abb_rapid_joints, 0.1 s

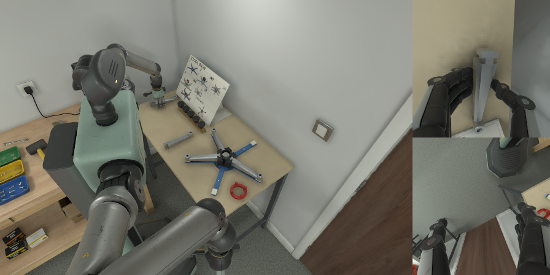R joints 15 122 -11 140 -69 24 52, 307 -410 328, 0 0 -100, 10 100 0, 126, tips 0 -75 145, 23 74 147, 0 74 147, -23 74 147. L joints 77 97 -122 77 -44 -3 -6, 211 777 27, -4 24 -97, -16 96 24, 33, tips 0 27 145, 23 -24 147, 0 -24 147, -23 -25 146. Torso joints 876. Base. Camera 226 -628 1165, 15 65 -74, 97 -23 -1
T_ROB_R: MoveAbsJ [15.1,122.2,-11.3,139.8,-68.7,24.0,52.5], vmax, fine, tool0;
T_ROB_R: g_MoveTo 126.1;
T_ROB_R: Set_thumb [0.0,-75.3,145.1];
T_ROB_R: Set_index [23.0,73.6,146.7];
T_ROB_R: Set_middle [0.0,73.6,146.7];
T_ROB_R: Set_ring [-23.0,73.6,146.7];
T_ROB_L: MoveAbsJ [76.6,97.2,-122.3,76.9,-43.8,-3.1,-6.5], vmax, fine, tool0;
T_ROB_L: g_MoveTo 33.1;
T_ROB_L: Set_thumb [0.0,26.7,145.1];
T_ROB_L: Set_index [23.0,-24.0,146.8];
T_ROB_L: Set_middle [0.0,-24.1,146.7];
T_ROB_L: Set_ring [-23.0,-24.9,146.5];
Set_torso [875.5];
Set_base [0.0,0.0,0.0];

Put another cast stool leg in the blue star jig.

T_ROB_R: MoveAbsJ [15.0,122.2,-11.2,139.8,-68.7,24.0,52.5], vmax, fine, tool0;
T_ROB_L: MoveAbsJ [76.6,97.3,-122.4,76.9,-43.7,-3.1,-6.5], vmax, fine, tool0;
T_ROB_L: g_MoveTo 23.9;
T_ROB_L: Set_thumb [0.0,25.7,145.1];
T_ROB_L: Set_index [23.0,-21.0,146.8];
T_ROB_L: Set_middle [0.0,-20.1,146.7];
T_ROB_L: Set_ring [-23.0,-20.9,146.5];
